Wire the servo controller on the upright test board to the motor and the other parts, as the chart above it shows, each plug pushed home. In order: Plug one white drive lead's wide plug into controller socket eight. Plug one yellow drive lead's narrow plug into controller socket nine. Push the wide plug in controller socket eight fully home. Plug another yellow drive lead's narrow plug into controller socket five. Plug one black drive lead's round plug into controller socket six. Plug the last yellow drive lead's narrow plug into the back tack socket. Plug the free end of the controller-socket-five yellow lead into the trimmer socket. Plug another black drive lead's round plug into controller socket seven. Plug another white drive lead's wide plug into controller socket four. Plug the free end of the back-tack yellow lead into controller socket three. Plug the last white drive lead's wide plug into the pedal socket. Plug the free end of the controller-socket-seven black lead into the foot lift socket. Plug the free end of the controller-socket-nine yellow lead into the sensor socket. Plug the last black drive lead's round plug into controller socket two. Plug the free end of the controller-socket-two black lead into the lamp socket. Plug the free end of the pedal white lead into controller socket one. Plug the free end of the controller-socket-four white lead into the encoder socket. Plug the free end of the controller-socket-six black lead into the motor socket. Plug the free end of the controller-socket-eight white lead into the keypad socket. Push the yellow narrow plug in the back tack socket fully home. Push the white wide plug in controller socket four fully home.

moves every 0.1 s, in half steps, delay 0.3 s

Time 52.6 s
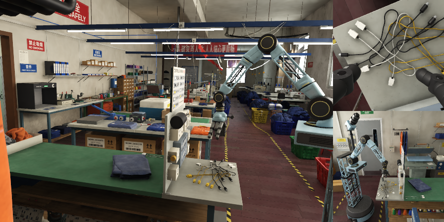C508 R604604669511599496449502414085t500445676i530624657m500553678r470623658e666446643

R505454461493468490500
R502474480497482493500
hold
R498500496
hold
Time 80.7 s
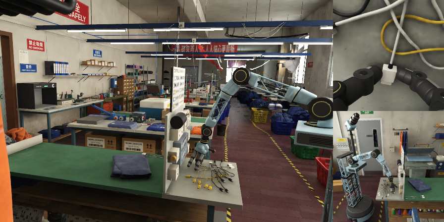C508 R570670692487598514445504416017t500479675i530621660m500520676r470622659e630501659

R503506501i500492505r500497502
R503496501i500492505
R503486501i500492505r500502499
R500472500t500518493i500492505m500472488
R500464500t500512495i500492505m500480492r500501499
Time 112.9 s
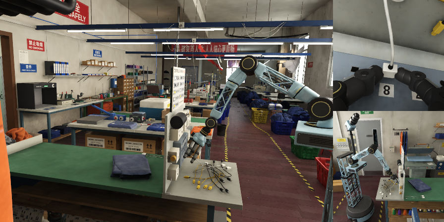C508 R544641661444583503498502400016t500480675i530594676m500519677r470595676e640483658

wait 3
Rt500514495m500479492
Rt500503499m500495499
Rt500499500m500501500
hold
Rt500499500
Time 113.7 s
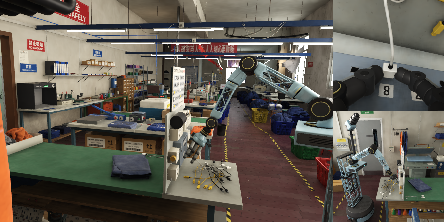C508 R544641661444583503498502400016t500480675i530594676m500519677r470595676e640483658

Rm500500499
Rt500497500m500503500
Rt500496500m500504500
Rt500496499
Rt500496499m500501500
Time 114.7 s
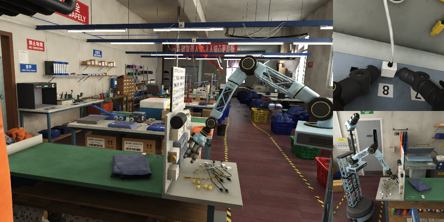C508 R544641661445583503498502400028t500474675i530594676m500524677r470595676e639482657

R507512497497512479500t500504501m500496501
R504504498t500507500m500492500
Rt500510500m500490500r500505496
Rt500507500m500494500
Rm500495500
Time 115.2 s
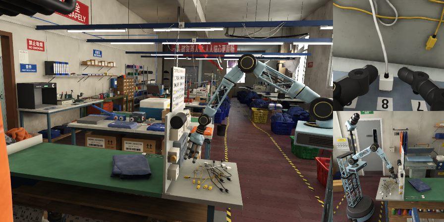C508 R548643660469595504485500401028t500472676i530621660m500524678r470620661e631481641

Rt500502499m500495498r500499501
Rt500509496i500497502m500486493r500494505
Rt500515493i500493506m500478489r500493506
Rt500515493i500493506m500478489r500492506
Rt500515494i500492506m500480490r500492506
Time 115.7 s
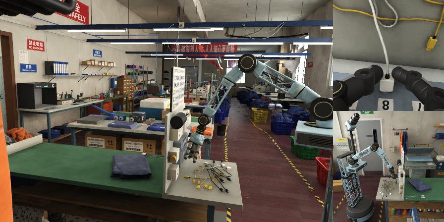C508 R548643660469595505485500401010t500480676i530624658m500514678r470625657e631481640

R493498499i500492506r500492506
R490496498i500492506r500492505
R487496499i500492505r500492505
R483496501500498500500m500481491r500492505
R481498502t500514494r500492505
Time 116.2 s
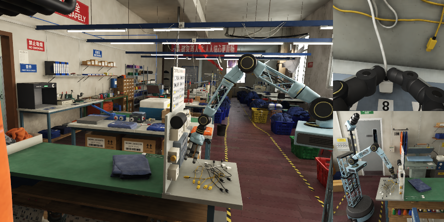C508 R548643660470595505485500401000t500484674i530613667m500507675r470612667e631481640

R478496501i500495503m500482491r500492505
R478496501t500513495i500493504m500483492r500492504
R481498502i500494503r500495502
Rr500497501
Ri500498501m500484492r500498501
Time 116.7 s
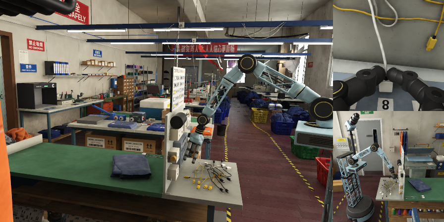C508 R547643660471596504485500401000t500483674i530603672m500507675r470600674e630481639

Rt500512495i500497501
Rm500484493
R483496501
R487498499
R491498500t500512496m500485493r500501499
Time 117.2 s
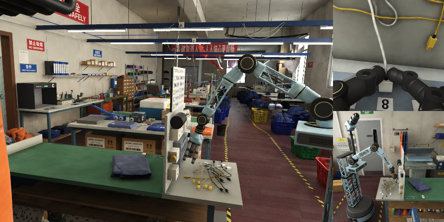C508 R547643660471596505485500401001t500483674i530597676m500507675r470595676e630481639

Rt500506498i500509495m500494497r500510495
Rt500497500i500520489m500507501r500517491
Rt500492501i500520488m500515503r500522487
Rt500491501i500516489m500516503r500517488
Rt500491502i500511491r500512491
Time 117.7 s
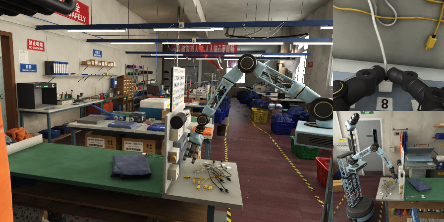C508 R547643660471595505485500401002t500483674i530605671m500508675r470604672e630481639

Rt500492502i500508493m500504501
Rt500493502
Rm500499500r500505496
Rt500501500r500505496
Rt500503500r500503497
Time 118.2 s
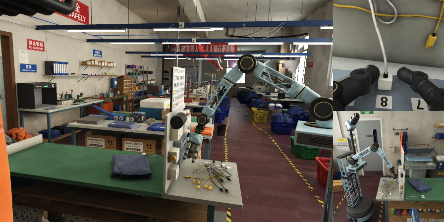C508 R546643660470595505485500401027t500473676i530623658m500524678r470620661e630481639

hold
Rr500502498
R502498499
R508498499t500502499
R515496495
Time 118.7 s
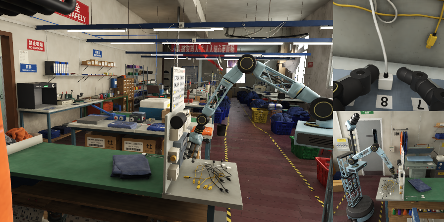C508 R546643660470595505485500401026t500474676i530624657m500523678r470622659e630481640

R527492492
R538482492t500498500m500502500
R549470487499500498500t500494500m500506500
R557458481500502496500t500491500m500509500
R565446474498502490500t500489500m500511500
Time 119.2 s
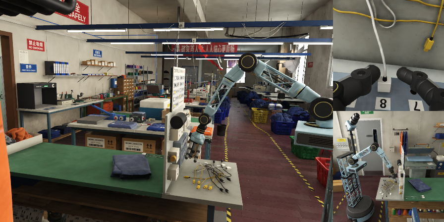C508 R550642658470595505485500401024t500475676i530624657m500523678r470623658e631479639

R569438468497502484500t500488500m500511500
R572432466497502477500t500488500m500511500e537434449
R571428462496504476500t500488500m500511500e539436444
R569426459495504474500t500488500m500512500e540440447
R572426460495504474500t500487500m500512500e543446453
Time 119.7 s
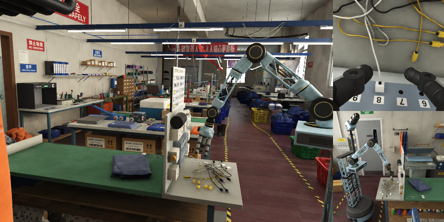C508 R569627652479598504484500401054t500461676i530624657m500538678r470623658e643461631

R570426461495504474500t500491500e544448457
R570426461495504474500e544454461
R570426461495502474500e546458465
R570428461493502475500e545462469
R567430464493504475500
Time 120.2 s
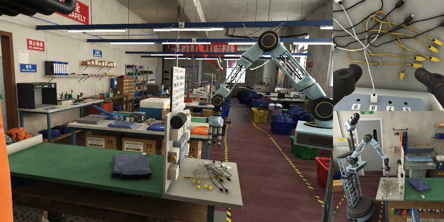C508 R589607641500600500480500402083t500446676i530624657m500552678r470623658e655445619

R560438467494504476500
R544454476496502482500
R527472486499502487500
R513488494499502492500
hold
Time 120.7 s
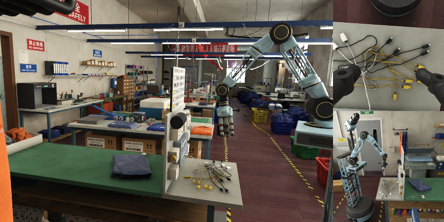C508 R605590632518598496478500402084t500445676i530624657m500553678r470623658e667436613

hold
hold
R493510499501498502500t500503500m500498500r500501499
R482524499502496504500t500506500m500494500
R470544500502494510500t500509500m500491500
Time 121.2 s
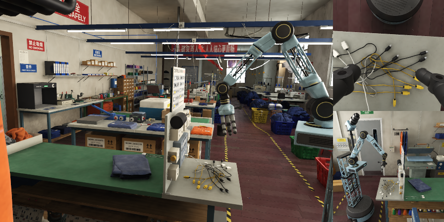C508 R607589631522597495477500403084t500445676i530624657m500553678r470623658e668436612

R456560500504494514500t500511500m500489500r500502498
R452570499505492515500t500512500m500489500
R446574497505492517500t500512500m500489500
R445576498505492517500t500512500m500488500
R445578498504490518500t500512500m500488500
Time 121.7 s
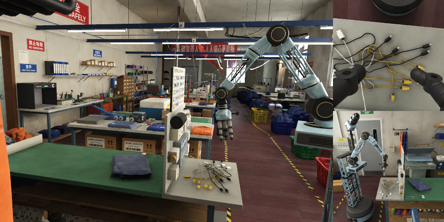C508 R600599631515599498482501402065t500455676i530624657m500543678r470622659e661440614

R445578498504490520500t500512500m500488500
R445578500504490520500t500501500m500498500
R446576497504490520500t500507498i500497502m500489497r500501499
R447578499504490520500t500502500i500501500m500498500r500503497
R445578500502490519500t500505500m500496500
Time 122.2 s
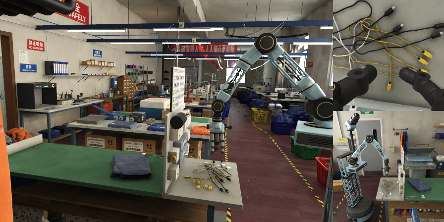C508 R583622631499600503490503400030t500472676i530624657m500525678r470622660e644455616

R445578500502490519500t500501501m500501501
R445578500503492521500t500508498i500496503m500487496r500502499
R445576498503492521500t500501500i500500501m500499500r500504497
R442568502503492516500t500504499i500500501m500496499r500503497
R435556507502492514500t500499501i500502498m500505502
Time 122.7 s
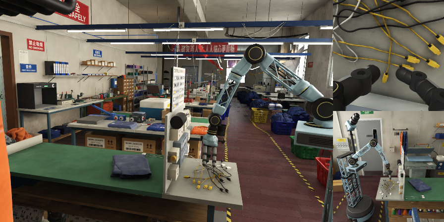C508 R568643631483599504498504400020t500476676i530624657m500519677r470621660e630471619

R427536512500494511500r500502498
R426522515i500501499
R438518514i500505496
R456524510i500505496m500501500
R476530506502500504500i500502498
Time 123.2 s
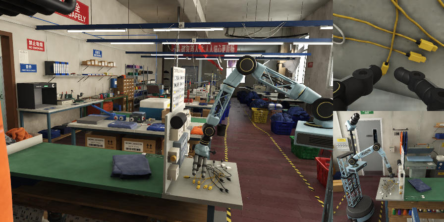C508 R550656632474596504503505400019t500477676i530621661m500519678r470622659e621487622

R492534501
R499528498i500501499
R500518500
hold
hold
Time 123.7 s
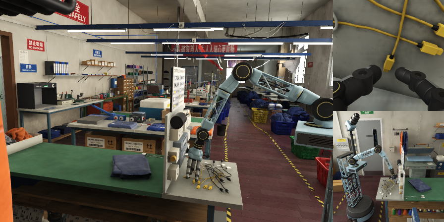C508 R544664634473596504503505400020t500477676i530623659m500520678r470623658e617495623

hold
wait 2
R496502500
R493506499
R495510498
R499510498
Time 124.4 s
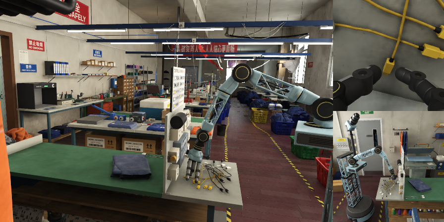C508 R544665634472596504503506400020t500477676i530623658m500520678r470623658e617496623

R502510499
R501510502
R501510502
R500510500
R500508500
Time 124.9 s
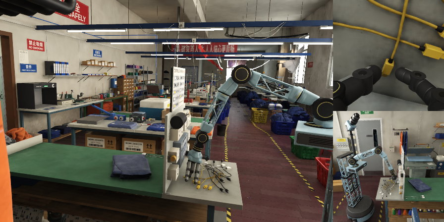C508 R543668633473596504503506400020t500477676i530623658m500520678r470623658e615499622

R500506500
R500504500
R500504500
R500506500
R500508500m500501501
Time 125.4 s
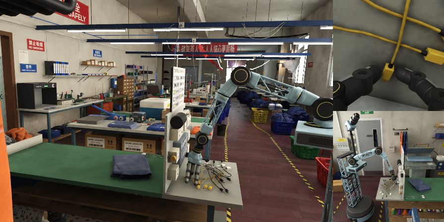C508 R543670634473596504503506400020t500477676i530623658m500520678r470623658e615500623

R501500502
Rm500502502
Rm500502501
Rm500502501
hold
hold
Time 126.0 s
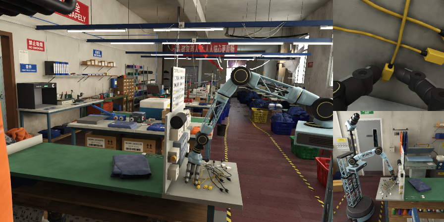C508 R543670634472596504503505400019t500477676i530623658m500520678r470623658e615500623

R500508500
R500512500t500502500i500501499m500499501r500502498
R501514502t500505500m500496501
R501512502500500500500t500505500m500497501
Rt500505500m500497501r500502498
Rt500502500m500497501
Rt500508497i500501499m500490496r500501499
Rt500516493i500497502m500478490r500498502
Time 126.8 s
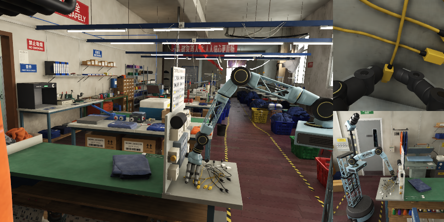C508 R543670633472596504503505400013t500480676i530623659m500517677r470622659e615501623

Rt500522489i500493505m500469483r500494505
Ri500492506m500470484r500492506
R502510499i500495504m500470485r500492506
R502508499t500520491i500496503r500494504
R503498501i500496503r500498501
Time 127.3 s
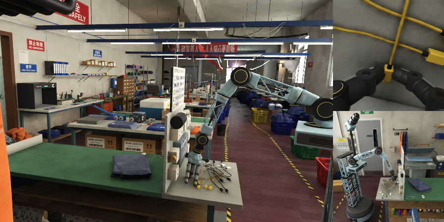C508 R543670634472596504503506400008t500483675i530614666m500514676r470617664e615501623

R502488499
R500474500
R500464500t500518492i500497502m500473487r500504498
R501458502t500512495i500497502m500481492r500503498
R503460501t500508498m500487496
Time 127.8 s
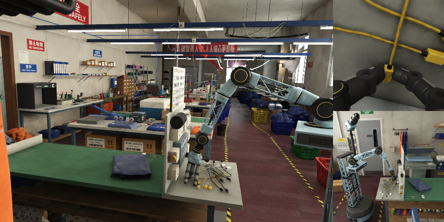C508 R543669633472596504503505400008t500483675i530610669m500514676r470604673e616499623

R500472500
Rm500487495r500499501
Rt500509496r500498501
hold
Ri500501499r500501499
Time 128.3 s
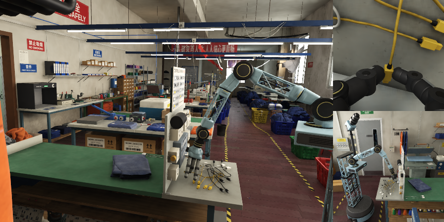C508 R543660633472596504503505400009t500482675i530607671m500515677r470606671e618492623

Rr500499500
Rr500497501
R500494500i500497502r500496502
R500482500i500496502r500495502
R500466500r500495502
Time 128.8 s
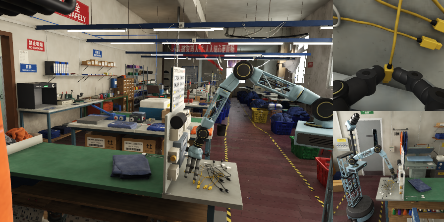C508 R543660633472596504503505400009t500483675i530607671m500515677r470604672e618492623

R503450501
R504440500i500496502r500496502
R508436499t500510496m500485493
R523444503t500508497i500496502m500486494r500498501
R542458516498500501500i500497501
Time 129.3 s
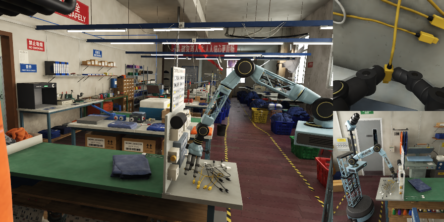C508 R543652634472596504503505400009t500483675i530603673m500515677r470597675e622484623

R556470539496502502500t500511496i500497501m500483493
R561478565496504502500t500510496i500497501m500485493
R554482583495506502500i500497501m500485494
R539482594495506504500
R526480600495506504500
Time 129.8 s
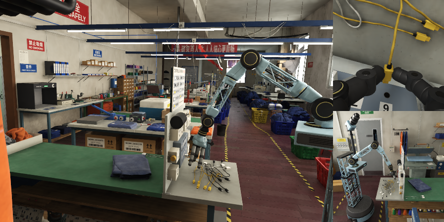C508 R551640637471596504503505400009t500483675i530598675m500515677r470594676e630474627

R519480599495506504500t500509497m500487495
R505482587495504504500
R489486570497502503500
R476498545499502503500
R468514523m500486494e485528511
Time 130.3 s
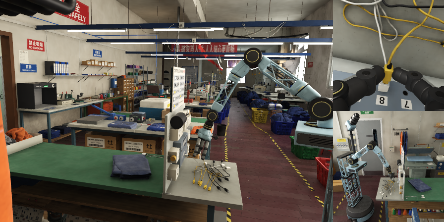C508 R561635661468595502497501400009t500482675i530595676m500515677r470594676e643471650

R472530510t500510496m500485493e475534502
R478536505500500500500t500509496m500486494e475534502
R486530504
R492518501t500510496m500485494
R496508500t500509497m500487495
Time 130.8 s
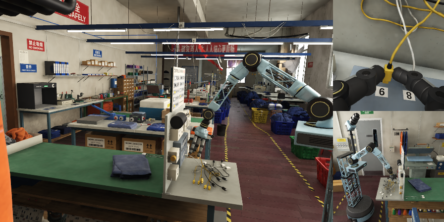C508 R554638673466594501496499400009t500482676i530595676m500515677r470594676e643479659

hold
R500500500
hold
hold
hold
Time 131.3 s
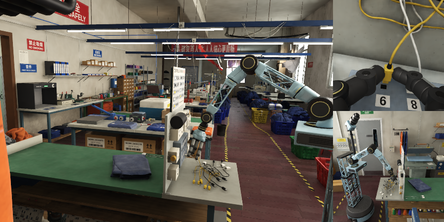C508 R553641673466594501495499400009t500482676i530595676m500515677r470594676e642481660

R500500500
R496500502
R494500501
R492498501499500498500
R490498502
R488498503
R490500502501500497500
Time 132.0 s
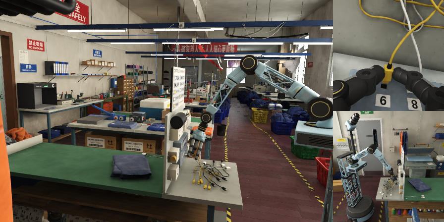C508 R552641673466594501496499400009t500482676i530595676m500515677r470594676e641482660

R490500502
R489500500
R492500501
R494500501
R492500501
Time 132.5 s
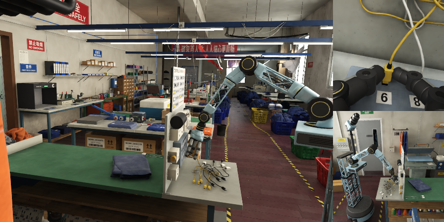C508 R549641674468595501495499400009t500482676i530595676m500515677r470594676e640483659

R492500501t500510496m500484493
R490500502t500512495m500480491
R489500500t500515494m500477489
R487500501t500517492m500474487
R487500501t500519491m500471485
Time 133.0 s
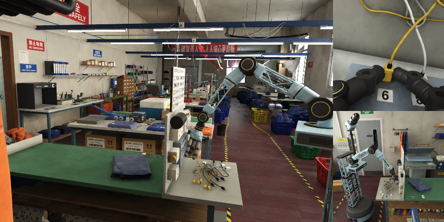C508 R548641674468595501495499400009t500483676i530595676m500515677r470594676e639484659

R500500500500500500500t500520491m500469484
hold
R499500498
hold
hold
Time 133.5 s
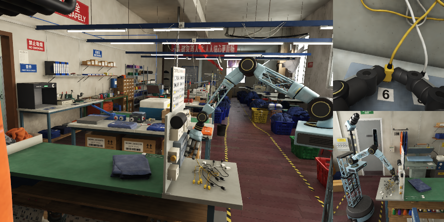C508 R547641674469595501495499400008t500483675i530595676m500514677r470594676e639484659

hold
hold
hold
R499500498499500503500t500510496m500484493
Rt500501500m500499500
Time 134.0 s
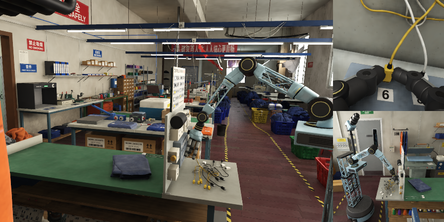C508 R547641674469595501495499400008t500483675i530595676m500514677r470594676e639484659

Rt500499500m500501500
hold
Rt500499499m500500499
hold
Rt500496500m500504500
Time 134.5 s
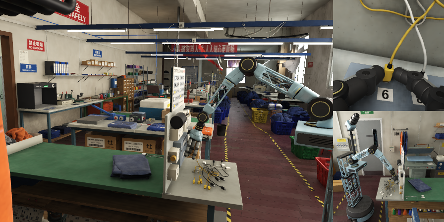C508 R547641674467595501495499400011t500482676i530595676m500516677r470594676e639484659

Rt500496500m500504500
Rm500503500
Rt500498500i500514493r500514493
R506500499502502499500i500517491m500502501r500517491
R515500495501508497500t500499500i500517490r500517490
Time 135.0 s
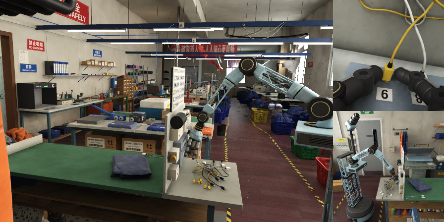C508 R547641674467595501495499400018t500478675i530595676m500519677r470594676e639484659

R519504494501512497500i500516489r500515489
R517514499501514497500i500513490r500513490
R510516502i500509493r500510492
R504510500500504500500
R502502499500502500500i500502498
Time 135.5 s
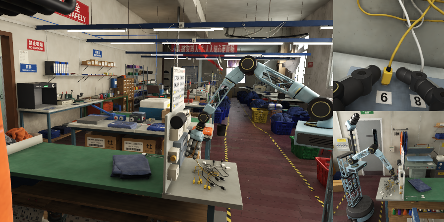C508 R550642673469595503489500401022t500476675i530618663m500522678r470617664e637483655

Ri500501499r500501499
R500500500t500502500m500497500r500501499
Rt500504500m500496500
Rm500496500
Rt500504500m500496500
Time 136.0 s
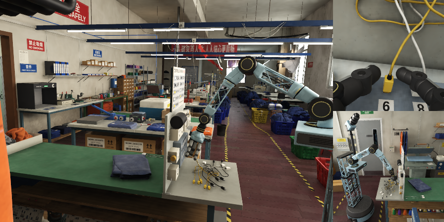C508 R551644673469595504486500401022t500476675i530624658m500522678r470624658e637483654

Rt500504500m500496500
Rm500496500
Rt500504500m500496500
Rt500504501m500501500
Rm500501500
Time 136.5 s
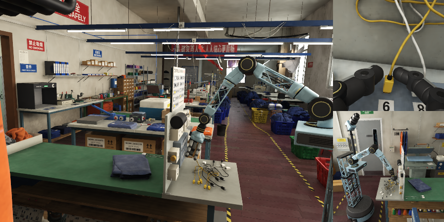C508 R551644674469595504486500401011t500481675i530625657m500516678r470625657e637483654

Rt500504500
Rt500503499i500499501m500493498r500499501
Rt500507496i500495504m500484494r500494505
Rt500509496i500493506m500482493r500493506
Rt500509496i500493506r500492506
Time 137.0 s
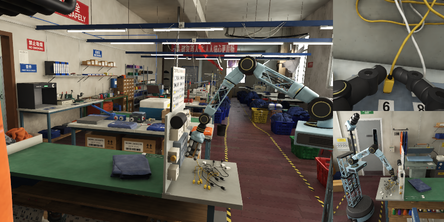C508 R551644674469595504486500401007t500486676i530625657m500516678r470625657e637483654

R498498501i500492506r500492506
R495496498t500511495i500492506m500481492r500492506
R492494497t500514494i500492506m500478490r500492505
R488494499t500516493i500492505m500475488r500492505
R485494500t500518491i500493505m500472485r500492505
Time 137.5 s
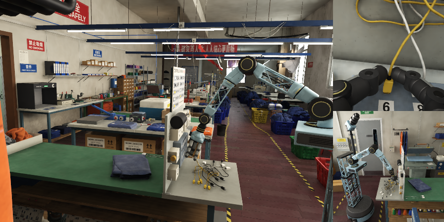C508 R551644674469595504485500401003t500487675i530616664m500512677r470615664e637483654

R483496501t500520490m500470483r500492505
R480496500t500521489i500496502m500469482r500492505
R478496501t500521490i500502499r500494503
R482496499i500502498m500469483
Ri500499500
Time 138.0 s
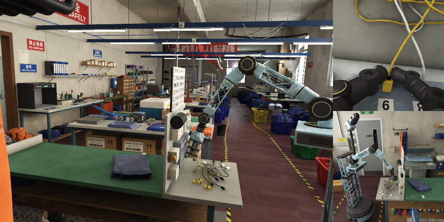C508 R551644673470595504485500401001t500487675i530606672m500511677r470603672e636483654

Ri500498501r500498501
Ri500495502r500498501
hold
Ri500496502
Ri500495502r500499500
